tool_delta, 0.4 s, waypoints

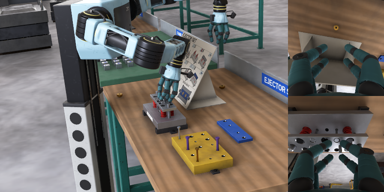R 38 584 1593, -34 94 -8, 25 0 -97, 16, tips 19 -16 131, 19 16 131, -19 14 130, -19 -14 131. L 319 450 1963, -8 100 -3, 41 0 -91, 36, tips 19 26 131, 19 -26 131, -19 -26 131, -19 26 131. Base. Camera 1521, -3 34 94, 100 8 0

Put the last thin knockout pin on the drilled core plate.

R485534475505500512502t500499500i500501500m500503501r500498500 L500500500500500500501t500500500i500499500m500500500r500500500 B500500500
